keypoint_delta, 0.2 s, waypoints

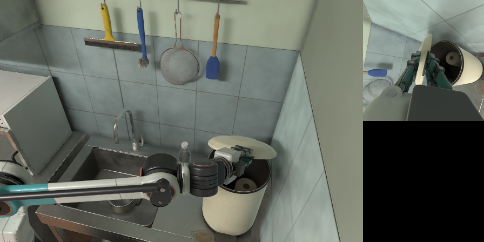R 195 620 559, 57 45 69, -11 87 -48, 22. Camera 1130, 0 65 76, 100 0 0

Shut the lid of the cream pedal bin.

R517590449445478537447482546
